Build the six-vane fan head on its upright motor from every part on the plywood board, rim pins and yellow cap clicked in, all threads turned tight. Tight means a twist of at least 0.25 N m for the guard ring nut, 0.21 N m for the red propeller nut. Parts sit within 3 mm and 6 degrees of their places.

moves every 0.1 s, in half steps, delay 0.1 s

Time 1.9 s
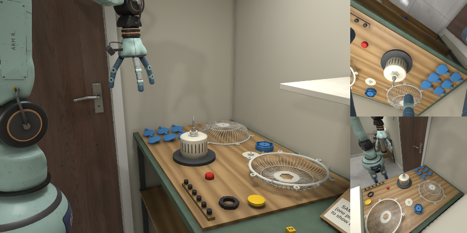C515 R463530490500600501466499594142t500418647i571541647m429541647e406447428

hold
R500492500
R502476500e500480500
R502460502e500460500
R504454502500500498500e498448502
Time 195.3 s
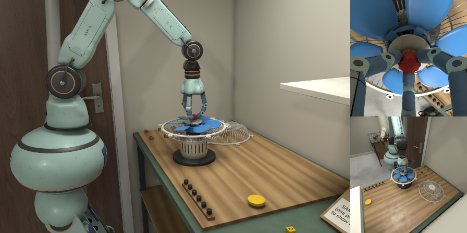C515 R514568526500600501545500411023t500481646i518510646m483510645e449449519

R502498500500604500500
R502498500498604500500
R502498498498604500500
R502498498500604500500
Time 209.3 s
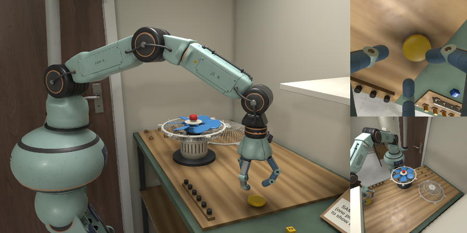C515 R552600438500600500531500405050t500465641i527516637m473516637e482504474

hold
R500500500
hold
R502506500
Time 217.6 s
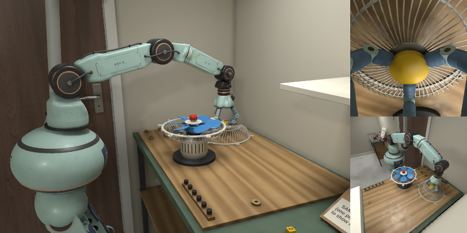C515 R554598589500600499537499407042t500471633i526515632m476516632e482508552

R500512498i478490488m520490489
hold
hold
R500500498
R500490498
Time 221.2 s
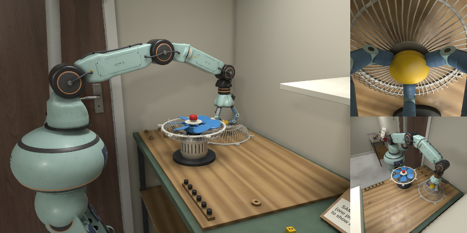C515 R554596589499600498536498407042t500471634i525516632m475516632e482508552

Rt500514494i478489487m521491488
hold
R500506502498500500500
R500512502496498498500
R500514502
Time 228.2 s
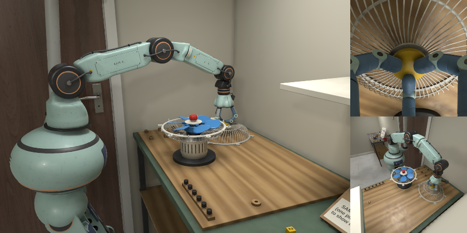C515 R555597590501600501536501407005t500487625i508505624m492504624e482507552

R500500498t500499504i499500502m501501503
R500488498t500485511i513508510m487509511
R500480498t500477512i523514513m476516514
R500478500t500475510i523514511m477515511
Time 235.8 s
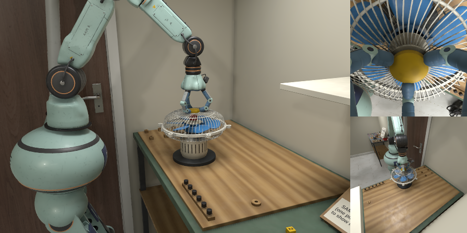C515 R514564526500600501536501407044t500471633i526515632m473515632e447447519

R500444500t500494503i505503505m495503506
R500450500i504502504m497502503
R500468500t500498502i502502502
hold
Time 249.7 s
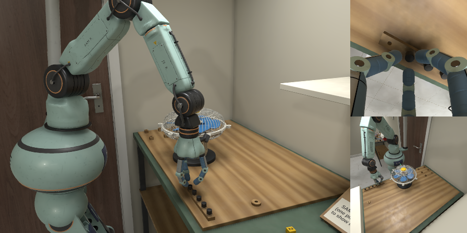C515 R507605458500600500532500405022t500481647i517509647m484510646e467470482

R500510500
hold
hold
Rt500505500i495498500m503498501
hold
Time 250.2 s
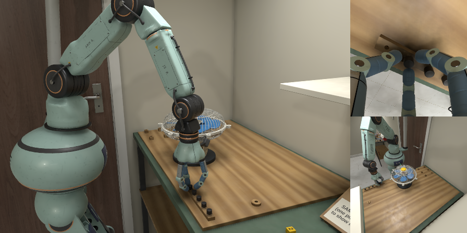C515 R507606458501600500532500405022t500481647i517509647m484510646e468470482

Rt500505500i495497500m504498500
Rt500505500i495497500m505497500
Rt500505500i495497500m505497500
Rt500503498i495497497m505497497
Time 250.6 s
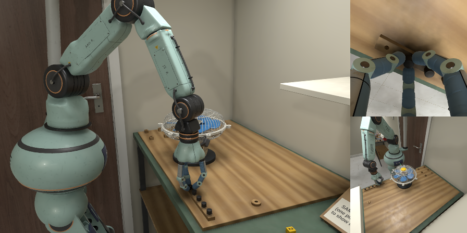C515 R507606458501600500532500405012t500487647i512507647m487508647e468470482

Rt500511493i485491490m515491490
Rt500518488i477486482m523486482
R500498500t500521488i474486480m525486481
R502480502t500520489i475486481
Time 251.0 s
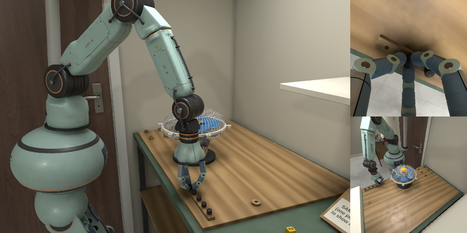C515 R507606458501600500532500405008t500488646i510505646m489506646e467470482

R510458503
R537442514t500519489
R566436526
R582434533
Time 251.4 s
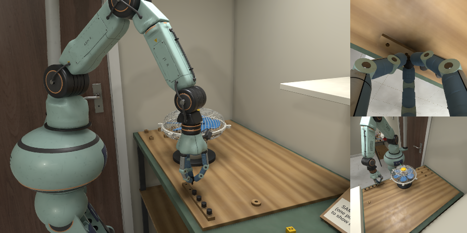C515 R512596460501600500532499405008t500489646i510505646m489507646e465466487

R590430536
R589430541
R587430545
R582436555
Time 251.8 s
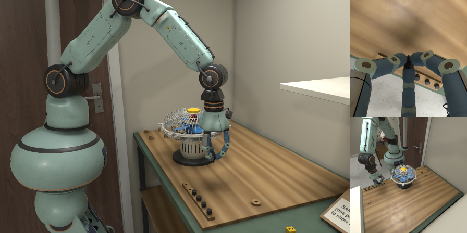C515 R531581468501600500532500405008t500489646i510505646m489507646e468466493

R574442567
R560452586
R546462601
R527476609
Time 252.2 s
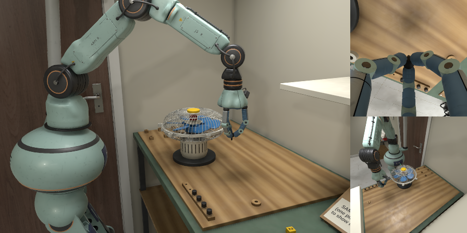C515 R545569485501600500532500405008t500489646i510505646m489507646e470467502

R513486615
R503492614
R501496606i475487482m524485482
R499504584
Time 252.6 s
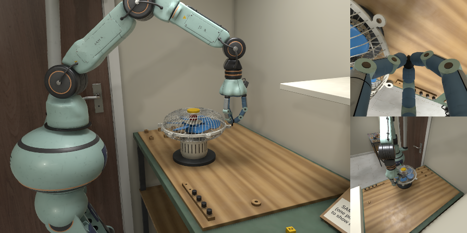C515 R548566509501600500532499405008t500489646i510505646m489507646e470466513

R500512556
R500510526
hold
hold
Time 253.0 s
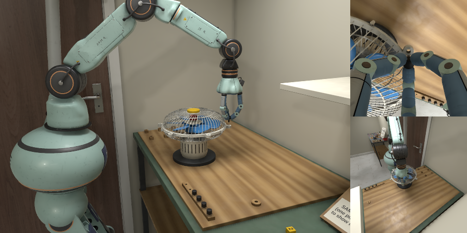C515 R548568520501600500532500405008t500489646i510506646m489506646e471467516

hold
R502510498
R500518498
R500522498
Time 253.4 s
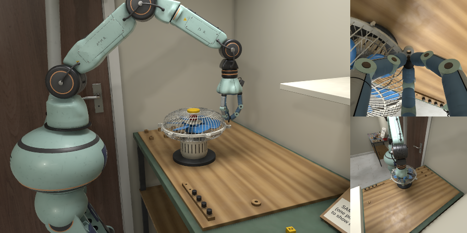C515 R548569520501600500532500405008t500489646i510506646m489506646e471467516

R500518498
R500512500
hold
hold
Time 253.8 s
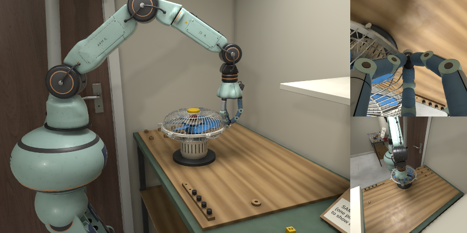C515 R548572519501600500532500405008t500489646i510506646m489506646e472468516

R500512500
R500520500
R500524500
R500526500
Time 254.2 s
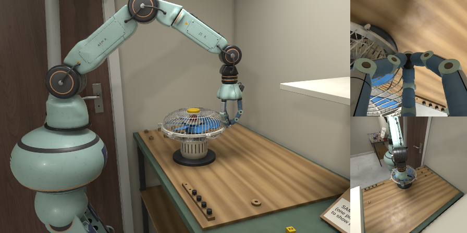C515 R548573519501600500532500405008t500489646i510506646m489506646e473469516

R500524500
hold
hold
R500506500t500510495i487493492m513492493
R500494500t500499500i499500500m501500500
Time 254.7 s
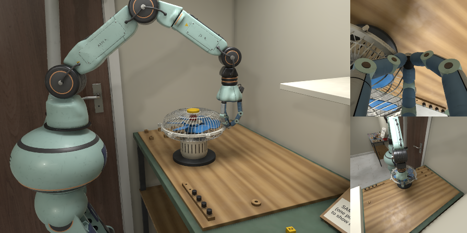C515 R548574519501600500532500405008t500489646i510505646m489507646e473469516

R500474498t500498500i502501500m498501500
R501456490t500496500i503502500m497502500
R503462452500502500500t500496499i503502499m497502499
R500486410t500496500i504503500m497501500
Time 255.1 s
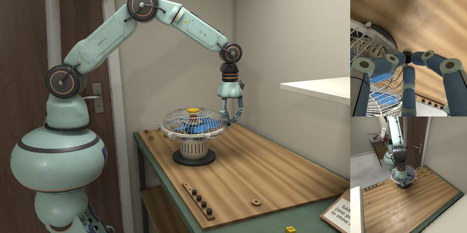C515 R548568517501600500532500405014t500485646i512507646m487508646e471467514

R489508386500502500500t500497500i504502500m497501500
R471522382500502500500t500498501i503502501
R453534389500502500500
R439542396500504500500m499500501
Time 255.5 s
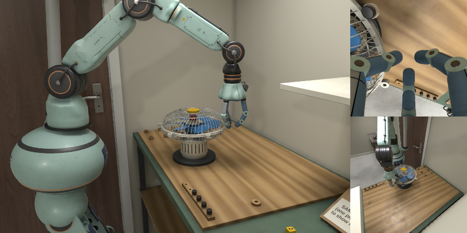C515 R544571493501600501530500405022t500481646i516509646m484510646e469466503

R432546404
R426548408498502500500
R422550411
R422550411498502500500
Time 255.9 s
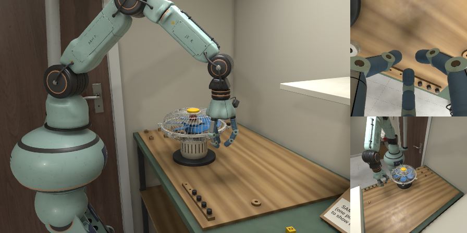C515 R529581472501600501528500404023t500481647i517510647m483510647e466464493

R424550411500504502500
R427554414
R442562436
R461568456498502500500
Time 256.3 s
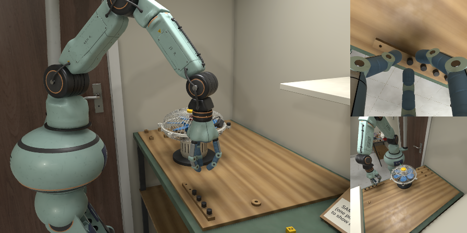C515 R513593453500600501527501404023t500481647i517510647m483510647e464467482

R481564477
R492554493
R498532500
hold
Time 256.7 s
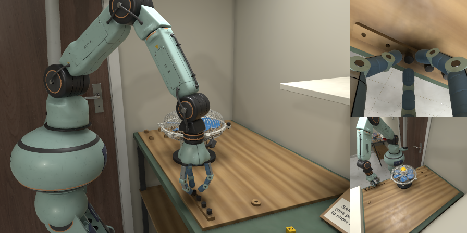C515 R509605449500600500526500403023t500481647i517510647m483510647e468473477

R500500500
hold
Rt500505500i495497500m505497500
hold
Rt500505500i495497500m505497500
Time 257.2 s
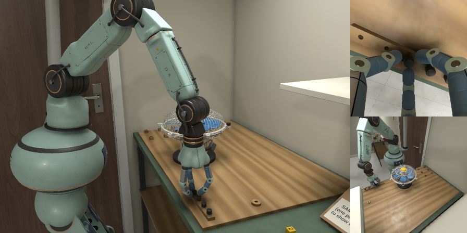C515 R509606449500600500526500403018t500483647i515509647m485509647e468473477

Rt500505500i495497500m505497500
Rt500505500i495497500m505497500
Rt500504497i493496496m507496496
Rt500512493i483491489m517490489
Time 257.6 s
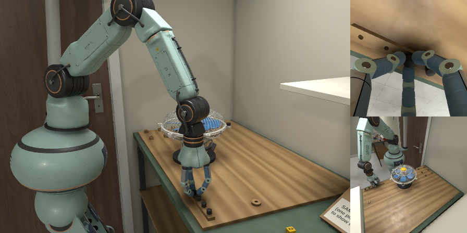C515 R509606449500600500526500403011t500487648i512507648m488507648e468473477

Rt500519487i475486480m525486480
R500498500500498500500t500520488i474486480m526485480
R500478500500496500500i475486481m526486480
R498456502500492500500
